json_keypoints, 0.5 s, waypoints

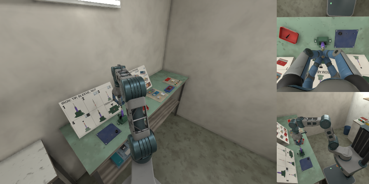R 530 -280 203, 0 0 -100, 68 73 0, 6, tips 0 -12 158, 13 0 158, 0 13 158, -14 0 157. Base. Camera 0 98 734, 56 -61 -56, -74 -68 0
{"arm": {"points": [530.6, -280.3, 322.9, 521.5, -289.7, 202.9, 539.5, -270.5, 202.9], "thumb": [0.0, -11.9, 158.0], "index": [12.8, 0.0, 158.0], "middle": [0.0, 13.4, 158.0], "ring": [-13.6, 0.0, 157.2]}, "base": [0.0, 0.0, 0.000]}

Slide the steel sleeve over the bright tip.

{"arm": {"points": [530.6, -280.3, 310.8, 520.7, -290.8, 190.8, 540.6, -269.5, 190.8], "thumb": [0.0, -14.4, 158.1], "index": [14.8, 0.0, 158.1], "middle": [0.0, 15.6, 158.1], "ring": [-15.7, 0.0, 157.4]}}
